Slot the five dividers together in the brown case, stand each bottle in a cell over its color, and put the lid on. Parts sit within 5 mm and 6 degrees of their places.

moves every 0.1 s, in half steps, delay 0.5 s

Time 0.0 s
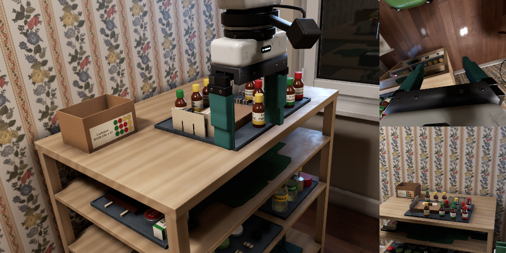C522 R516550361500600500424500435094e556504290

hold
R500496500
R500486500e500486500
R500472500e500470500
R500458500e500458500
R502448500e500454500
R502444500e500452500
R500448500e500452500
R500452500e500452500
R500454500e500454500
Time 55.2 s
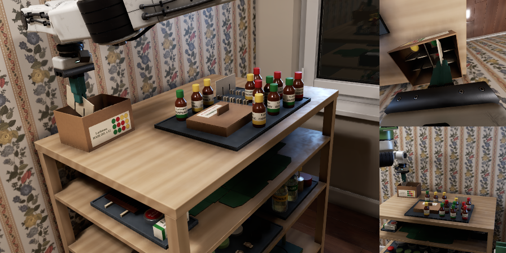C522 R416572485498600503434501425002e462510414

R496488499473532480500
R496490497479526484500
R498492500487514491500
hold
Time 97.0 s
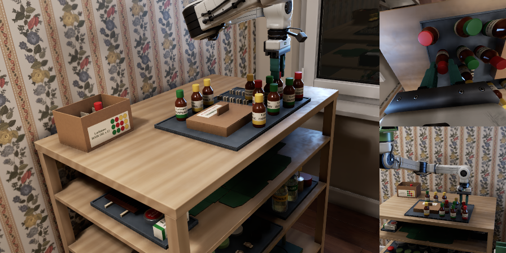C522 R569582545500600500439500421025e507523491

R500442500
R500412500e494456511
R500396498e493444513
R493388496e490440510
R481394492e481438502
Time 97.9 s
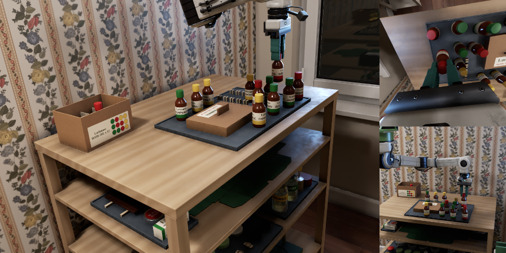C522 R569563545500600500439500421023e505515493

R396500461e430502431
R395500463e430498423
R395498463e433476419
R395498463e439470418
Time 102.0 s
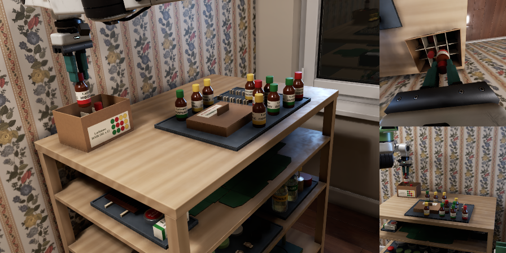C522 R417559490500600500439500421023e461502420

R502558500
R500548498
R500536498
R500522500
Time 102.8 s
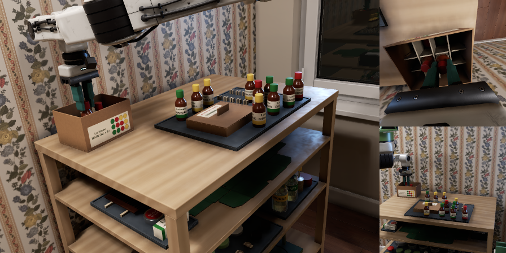C522 R417580490500600500439500421023e462512422

R500500500500500500507
R500498500
hold
hold
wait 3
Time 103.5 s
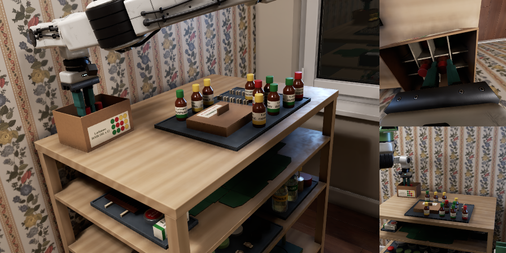C522 R417583490500600500439500421023e463514422

R502472500
R504442501
R521416508500498500500e490456490
R547412522500496500512e493456486
R580440536500494500500e495474493
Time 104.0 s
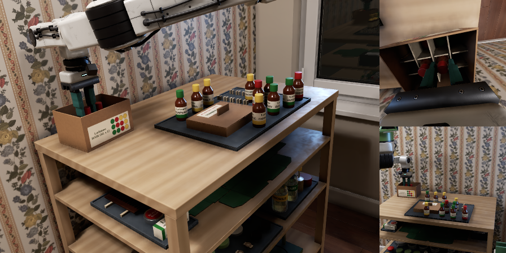C522 R417583490500600500439500421030e463514422

R607478548500492498500e500498502
R620498553498492498500e502508511
R622498553500492500500e502508523
R622500553500492500500e504510531
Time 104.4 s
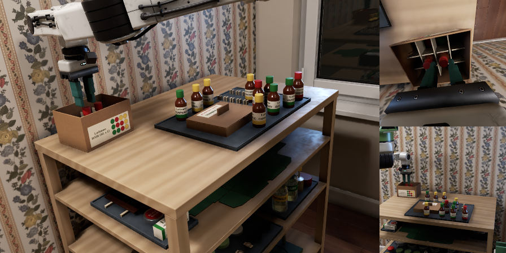C522 R418573491500600500439500421030e462509420

R620500553500492498500e506512542
R622500555500490498500e508512553
R620500553500490498500e509510557
R620500553500492500500e512506564
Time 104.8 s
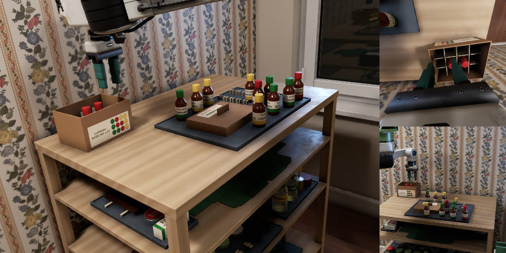C522 R438565500500600500443500418042e461507420

R616500552500492500500
R603502545500492500500
R581506534500492498500
R555514523
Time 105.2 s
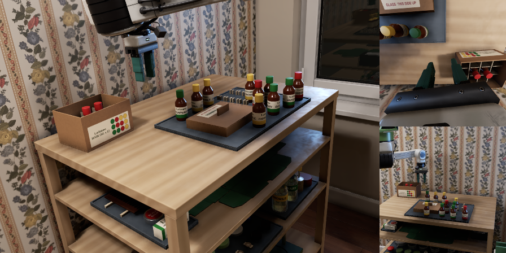C522 R464565511500600500449500414042e462509428

R536524515
R521530508500500500500
R509532504e505510507
R502520502
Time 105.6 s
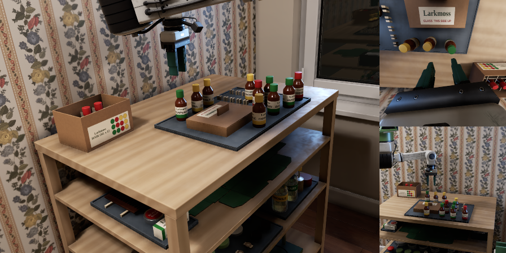C522 R487566521499600500454500411042e466510442

R500506500
hold
hold
R500500500
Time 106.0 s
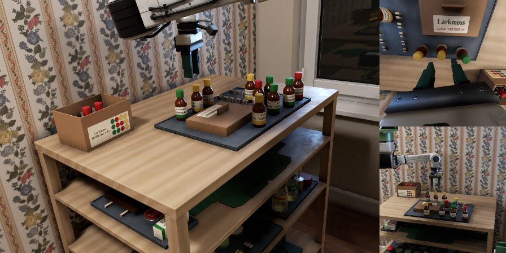C522 R496570525500600500456500410042e468514447

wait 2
R498512500
R498524500
R498530500
R500530500
R500528500
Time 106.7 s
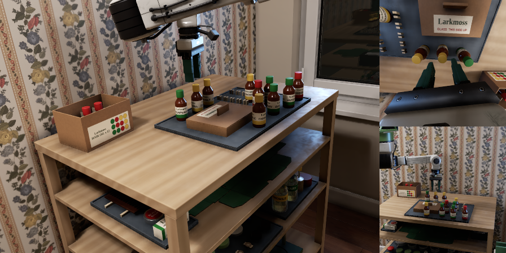C522 R496573525500600500456500410042e468515448

R500524500
R500514500
hold
hold
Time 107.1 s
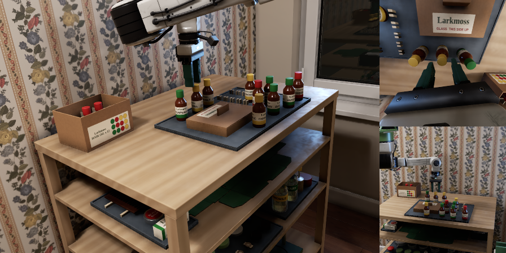C522 R496578525500600500456500410042e469517447

R500500498500500500460
R500500500500500500460
R500500500500500500460
hold
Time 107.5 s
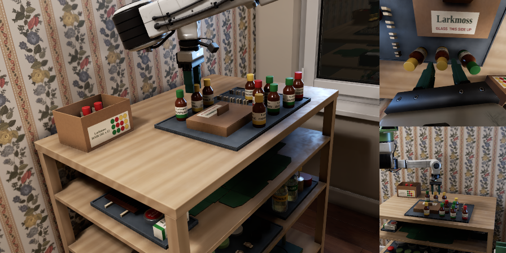C522 R496582525500600500456500410042e470520447

R500498500500500500464
hold
hold
hold
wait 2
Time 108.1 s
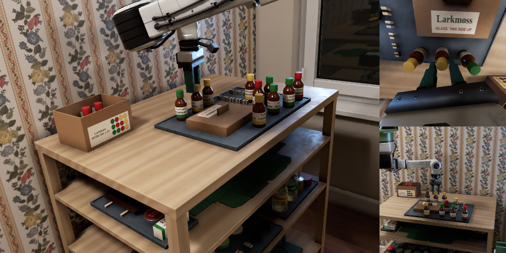C522 R496582525500600500456500410027e470520447

R502472498
R502442498e491466502
R500414500e489450504
R498398500e489446504
R494392499e489444502
R485396493e489442496
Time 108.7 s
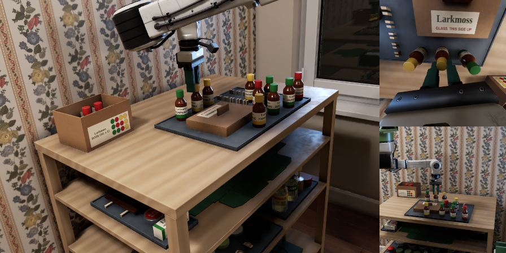C522 R496582525500600500456500410023e470520447

R460416484500490500500
R436442473500480500500
R415470465500474500500
R404488458500472500500
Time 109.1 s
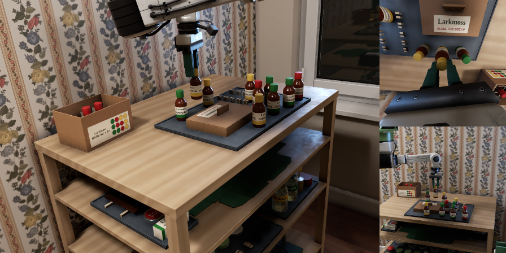C522 R496566525500600500456500410023e468511448

R398498457500472500500e487496444
R398500457500472500500e489494451
R400500460500472500500e491492451
R400500460500472500500e494494460
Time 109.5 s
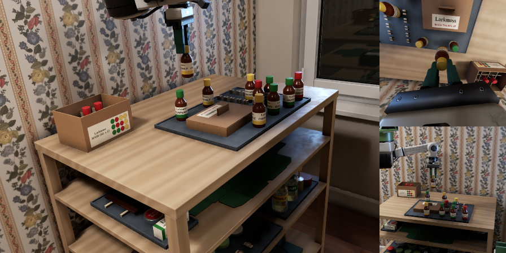C522 R488549522500600500462500407023e465502444

R398500457500472502500e495494462
R402498458500472502500e496494469
R421502466500474500500e498496481
R444506476500478500500
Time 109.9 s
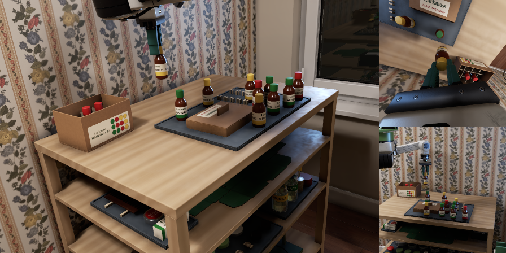C522 R468548514500600500481500402023e462501432

R460514484500486502500
R472524488
R483530493500500500500
R493530496
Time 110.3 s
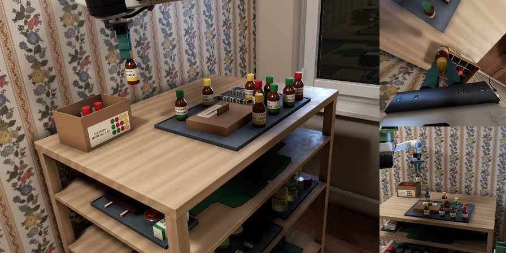C522 R447548505500600500502500400023e461500424

R496518499
R500504500
hold
hold
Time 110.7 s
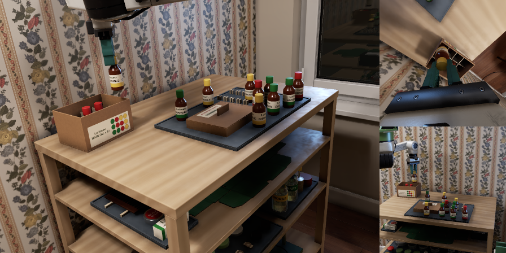C522 R437551501500600500513500401023e461501422

hold
R502518498
R505536497
R504548499
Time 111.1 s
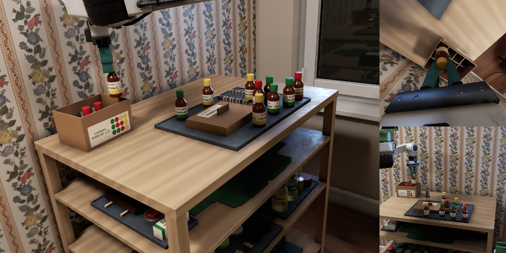C522 R436555500500600500512500401023e461504422

R504546499e502520498
R504544499
R502538500
R502546500
R500558500
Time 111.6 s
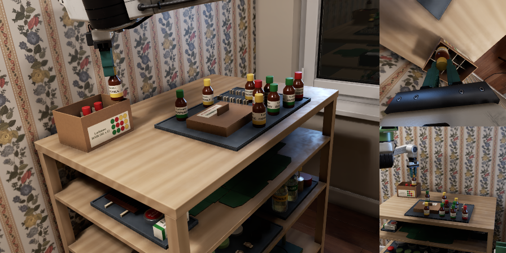C522 R436559500500600500512500401023e461506422

R500556500
R500548500
R502536500
R502524500e502506500
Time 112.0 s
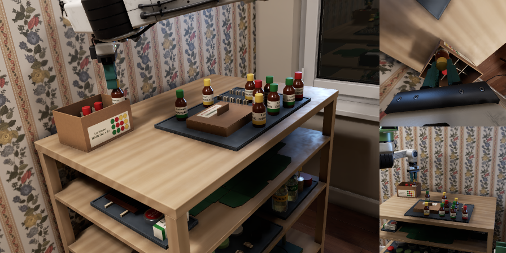C522 R437568500500600500512500401023e462510422

R500510500
hold
hold
R500500500500500500510
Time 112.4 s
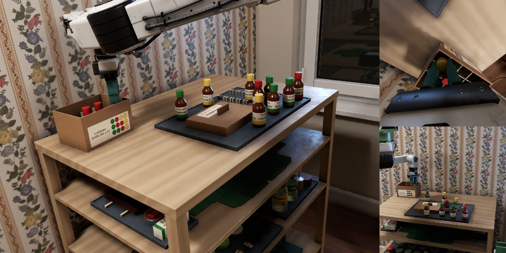C522 R437580500500600500512500401023e464517422

R500500500500500500505
hold
hold
hold
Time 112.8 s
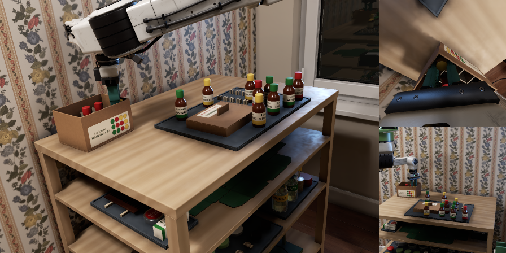C522 R437583500500600500512500401023e464518422

hold
hold
hold
R500474498
R504446501
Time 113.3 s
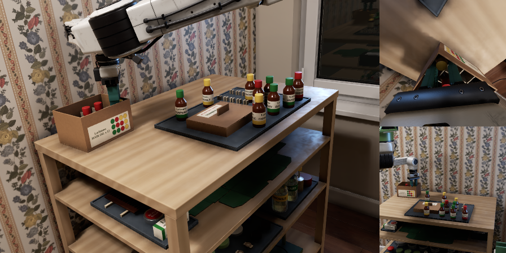C522 R437583500500600500512500401028e464518422

R516418503
R535412507500500500514e491458496
R570436516e494472499
R601474524e499494506
R619496528e503510517
R621498526e504512521
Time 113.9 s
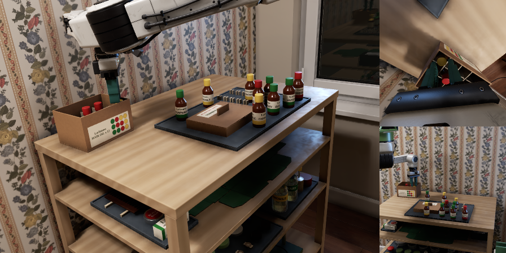C522 R437576500500600500512500401028e463516422

R621500528e506514532
R615502527e507514538
R596502521e507512536
R574508517e507512528
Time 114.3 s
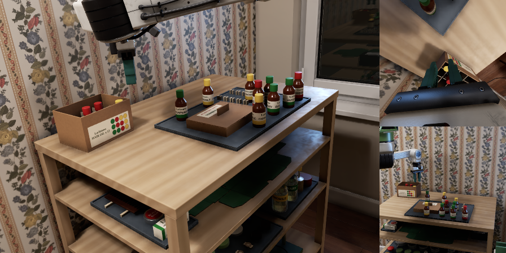C522 R453566504500600500512500401033e462510422

R549516512
R531524506
R518530504
R510530502
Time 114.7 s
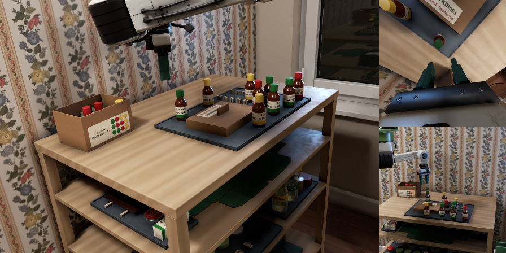C522 R478566510500600500512500401042e463513428

R502520500
hold
R500500500
hold
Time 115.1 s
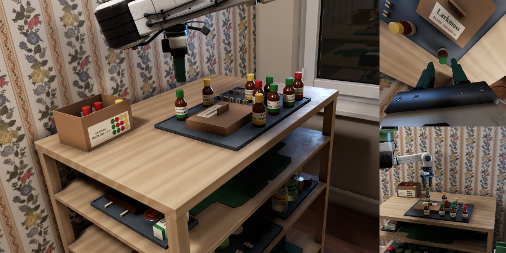C522 R487569512500600500512500401042e464516432

hold
R500516500
R498536500
R498544498
R500538500e504514499
R500524500
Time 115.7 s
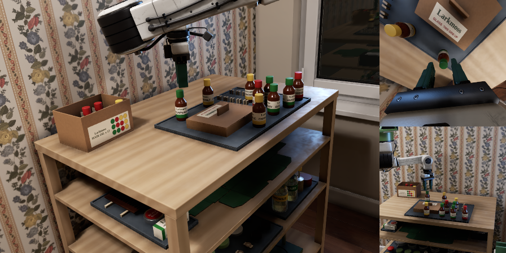C522 R488573512500600500512500401042e465519433

R500508500
hold
R502498500500500500460
R500500500500500500460
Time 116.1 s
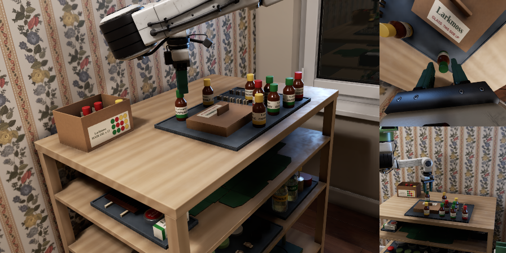C522 R488579512500600500512500401042e466522432

R500500500500500500460
hold
R500498500500500500463
hold
hold
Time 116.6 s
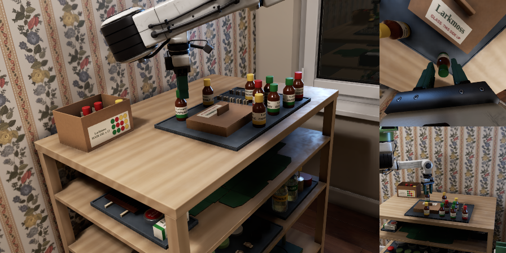C522 R488582512500600500512500401042e466523432

hold
hold
hold
R502470500
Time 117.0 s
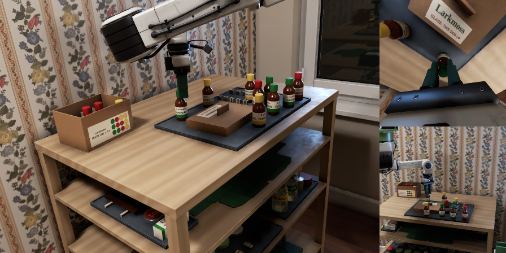C522 R488582512500600500512500401023e467523432

R500438500
R500408500
R498394498e486442507
R491388496e485432503
R475394493
R444420485
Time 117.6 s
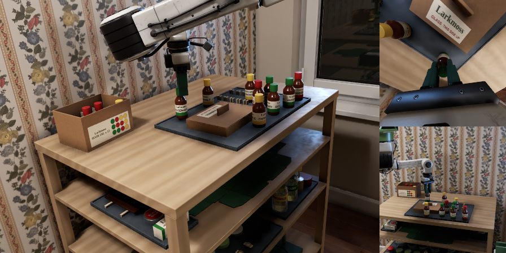C522 R488578512500600500512500401023e466522432

R415450475e487444461
R398478469e489452453
R392492468e493470454
R390500468
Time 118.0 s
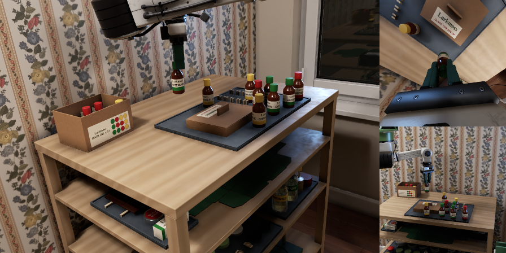C522 R486557511500600500512500401023e464511433

R388500467
R390500470
R390500470e499488485
R390498468e499490494
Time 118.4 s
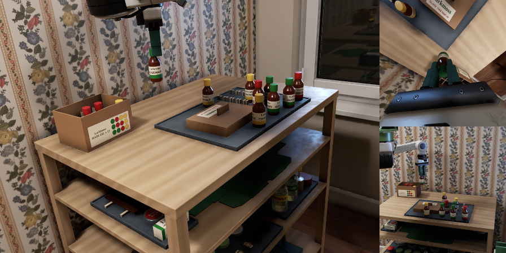C522 R468548506500600500512500401023e461500426

R390498468e499496506
R390498468
R392500468
R404498473
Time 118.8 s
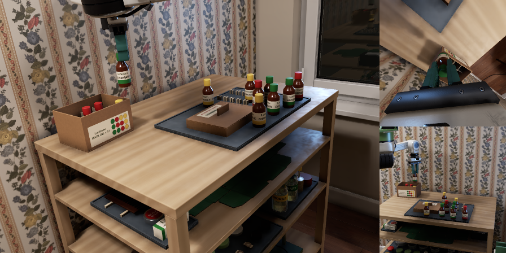C522 R445548500501600500512500401023e461499420

R419506478
R440514484
R461524490
R480530498
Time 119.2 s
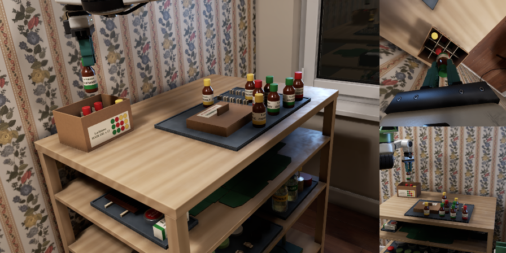C522 R422548493501600500512500401023e461498420

R490532498
R498520500
hold
hold
